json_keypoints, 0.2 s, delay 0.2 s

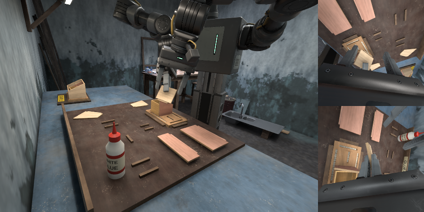R 508 46 155, 48 38 -79, 82 11 56, 5. L 578 102 182, -3 -29 -96, 63 -75 20, 67. Base. Camera 990 380 292, -75 -57 -33, -62 78 5
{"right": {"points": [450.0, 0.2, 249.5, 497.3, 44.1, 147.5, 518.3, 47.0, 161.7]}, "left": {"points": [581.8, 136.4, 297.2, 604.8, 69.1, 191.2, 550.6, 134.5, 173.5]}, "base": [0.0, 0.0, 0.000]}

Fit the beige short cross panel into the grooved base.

{"right": {"points": [450.6, 7.2, 242.1, 481.6, 52.3, 134.8, 500.4, 50.9, 141.5]}, "left": {"points": [619.6, 186.2, 248.0, 645.3, 121.6, 141.1, 573.0, 168.3, 130.6]}}
